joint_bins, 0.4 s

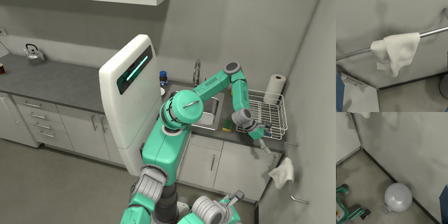R joints 157 81 54 138 104 56 25, 394 -280 1183, 57 49 -66, 60 -80 -7, 116. L joints 127 39 70 128 61 72 93, 520 159 1141, 79 -6 -61, -7 -100 0, 116. Torso joints 313. Base. Camera 255 -739 1997, -23 73 -64, 95 30 0

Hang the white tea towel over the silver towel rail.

128 128 128 128 128 128 128 255 128 129 128 129 128 128 128 255 128 128 128 128
